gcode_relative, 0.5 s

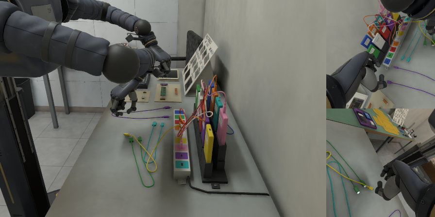R 334 28 842, 0 -1 -100, -78 -62 1, 6, tips 18 32 106, 18 62 107, 6 43 74, -10 40 66, -21 39 60. L 444 261 912, 0 0 -100, -82 57 0, 14, tips 17 -26 106, 17 -67 108, 7 -43 74, -10 -40 66, -21 -39 59. Base. Camera 517 -775 1265, -5 90 -44, 100 6 1

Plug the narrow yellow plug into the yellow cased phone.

T1 G91 G1 X-6.1 Y21.6 Z-43.0 A-0.1 B-0.2 C4.5 S6.3
T2 G91 G1 X0.0 Y0.0 Z0.0 A0.0 B0.0 C0.0 S14.2
